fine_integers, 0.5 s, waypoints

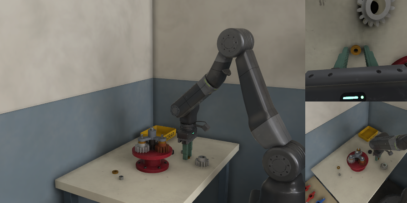R 454 -204 813, 0 0 -100, 12 99 0, 36. Base. Camera 103 1085 1347, 36 -91 -21, -93 -37 -1
45393,-20429,81317,1920,31325,-3,3574,0,0,0

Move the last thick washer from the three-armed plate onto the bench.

47779,-18639,97127,4845,31030,-23,3574,0,1,0
